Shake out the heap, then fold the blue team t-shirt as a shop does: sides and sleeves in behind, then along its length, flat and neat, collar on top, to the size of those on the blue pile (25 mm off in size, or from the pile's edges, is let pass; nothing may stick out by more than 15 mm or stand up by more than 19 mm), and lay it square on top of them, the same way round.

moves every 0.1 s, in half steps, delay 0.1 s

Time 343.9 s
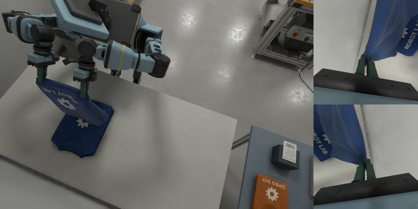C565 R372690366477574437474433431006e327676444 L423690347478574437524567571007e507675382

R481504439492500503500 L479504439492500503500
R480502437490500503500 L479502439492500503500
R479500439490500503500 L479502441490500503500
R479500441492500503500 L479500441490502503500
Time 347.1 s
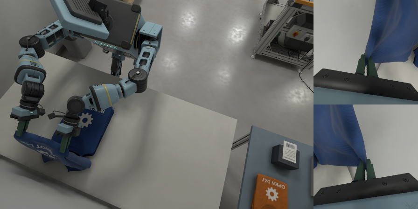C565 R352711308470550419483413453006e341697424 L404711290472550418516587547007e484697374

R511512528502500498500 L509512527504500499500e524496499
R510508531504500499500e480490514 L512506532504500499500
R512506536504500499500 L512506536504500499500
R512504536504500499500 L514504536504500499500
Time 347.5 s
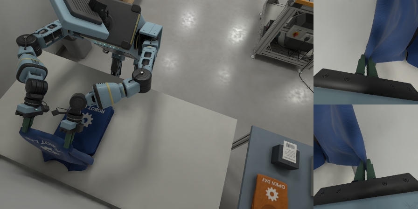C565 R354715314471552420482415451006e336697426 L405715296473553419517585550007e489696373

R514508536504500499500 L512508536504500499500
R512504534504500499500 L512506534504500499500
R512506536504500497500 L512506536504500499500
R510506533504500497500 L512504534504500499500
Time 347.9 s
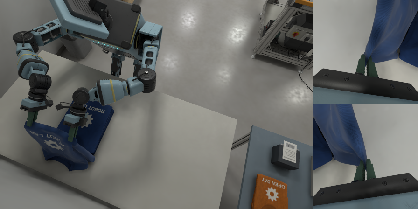C565 R357716321471555422481417448006e332696429 L408716303473555421518583552007e495695373

R507504521 L507502521
hold
hold
hold
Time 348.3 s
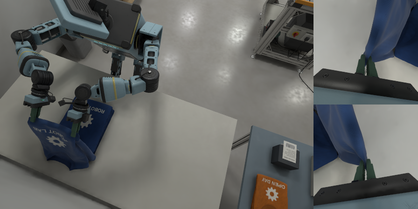C565 R358716326472557423480418447006e330695431 L410716308474557422518582554007e497694373

hold
hold
L500500500
hold
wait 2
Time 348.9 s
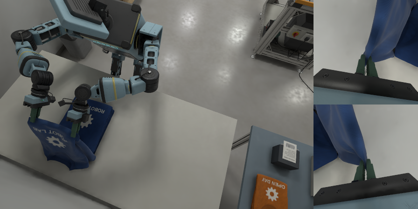C565 R358716326472557423480418447006e330695431 L410716308474557422518582554007e497694373

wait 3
R506510517502502500500 L506510517502500498500
R512522534504502499500 L512522534504500499500
R513526540504500499500 L515526540504500499500
R513526540504500499500 L515526540504500499500
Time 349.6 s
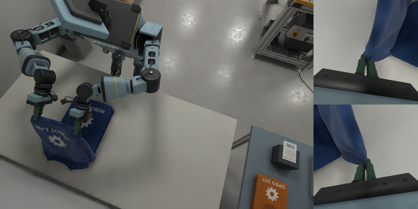C565 R360719331472559424479419445006e328696432 L411719312474558423519581555007e499695373

R513528540504500499500 L513526540506500499500
R513528540506500499500 L513528538506500499500
R513526540506500499500 L513526540504500499500
R513526538504500497500 L513526540504500499500
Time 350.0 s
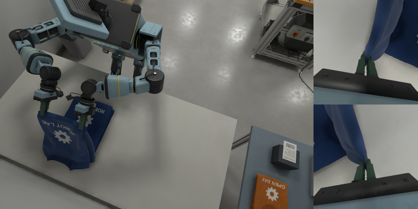C565 R363725339472561426479421442006e325697435 L414725321474561425519579558007e504696373

R513526538504500497500e489500511 L513526538504500499500
R513528540504500499500 L513528538504500497500
R513528538504500499500 L514528536504500499500e512500501
R512530534504500499500 L514528534504500499500
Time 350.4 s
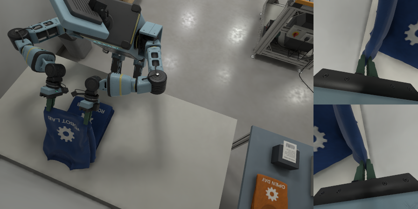C565 R366731347474564428478423440006e322698437 L417731329475564427521577560007e507698373

R510530531504500499500 L512528534504500499500
R512532532504500499500 L510532533504500499500
R512532534504500499500 L510532533504500499500
R510530533504500499500 L512532532504500499500
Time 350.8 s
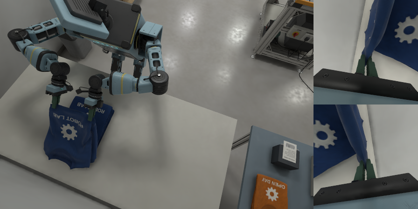C565 R368738354474566430477425438006e320700438 L420738336476566429521575563007e510699373

R510530533504500499500 L512530534504500499500
R512530532504500499500 L512530534504500499500
R512530532504500499500 L512530534504500499500
R512530534504500497500 L510530531504500499500
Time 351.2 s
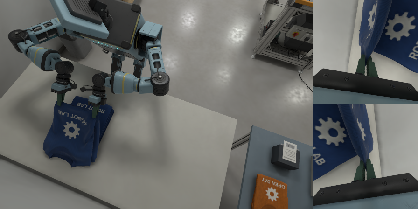C565 R371744362475568431477427436006e319703439 L422744344477568431522573565007e511702373

R512530534504500499500 L510530531504500499500
R510532533504502499500 L512532534504500499500
R510532531504500499500 L512532532504500499500
R510534529504500499500e498510500 L510534529504500499500e500506500
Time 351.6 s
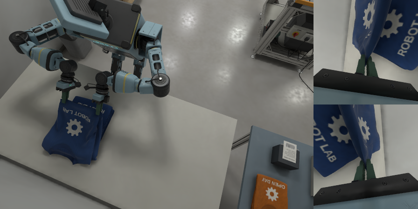C565 R373751369476571433475429434006e318706439 L425751351477570433522571567007e512705372

R510534529e500510498 L509534529e502510498
R511534528502500498500e500514498 L509532529502500498500e498516498
R511534528 L510534529e498516498
R509534529502500498500 L509534527502500498500
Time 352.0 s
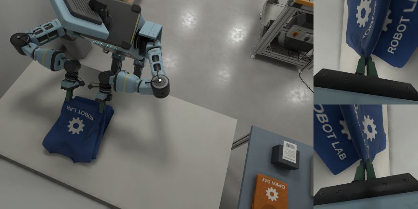C565 R375758375476572435475430433006e317709439 L427758357478572434523570568007e512708372

R509536529504500499500 L511536528504500499500
R509534527 L510534529
R509530523502500500500 L509530525502500500500
R509526521502500500500 L507528521
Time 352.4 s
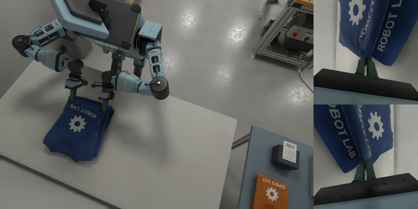C565 R377766381477573436475432432006e317713439 L429766363478573435523568569007e512712372

R508526519 L508526517502500498500
R506526519502500498500 L506524519
R506524519 L506524519502500500500
R506522517 L506522517502500500500
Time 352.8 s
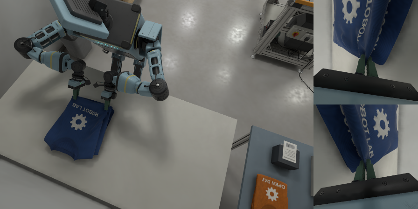C565 R379771385477574437474433431006e318717438 L430771367479574436524567570007e511715372

R505514511502500500500 L505516511
hold
hold
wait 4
R499478494 L497478494
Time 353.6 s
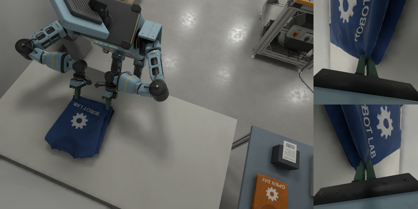C565 R379774386477574437474433430006e318719438 L431774368479574436524567570007e511718372

R496456487 L496456487e504466500
R494448485e493462505 L496446485
R494448485e495462505 L494446483
R494448483e500466504 L494448483
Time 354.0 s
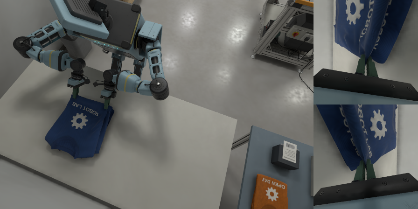C565 R379767384477574437474433430006e318714439 L430767366479574436524567570007e512712372

R494446481 L494448483
R494444483 L494444483
R494438481 L494438481
R492436481 L492436481
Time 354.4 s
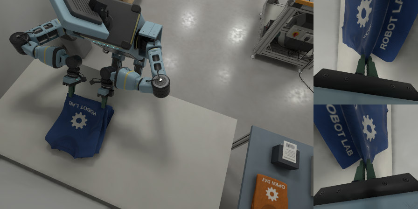C565 R377755381477574437474433430006e317707440 L429755363479574437524567570007e513706372

R492436481 L492436481
R492438481 L492436481e503466506
R494436481 L494436481e501464508
R494436481 L494436481e501466508
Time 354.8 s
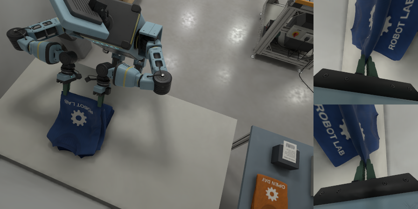C565 R376741377477575437474433430006e317700441 L427741359479574437524567571007e513699374

R494436481 L492438481e499468508
R494440481 L492440481
R494442483 L494442483
R494442483e512466503 L494442483
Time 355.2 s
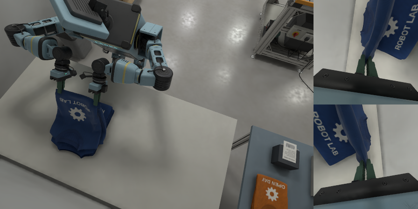C565 R374728373477575437474433430006e319694442 L426728355479574437524567571007e513692375

R494442483 L494442483
R494442483 L496442483
R494442483 L494440483
R494442483 L494442483
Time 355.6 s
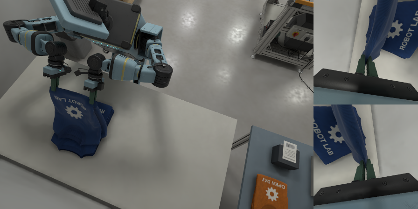C565 R373715369477575437474433430006e321688443 L425715351479574437524567571007e512687377

R494442485498502500500 L494442485
R497440492 L497440492
R500438498 L498438498
R500434500 L500436500
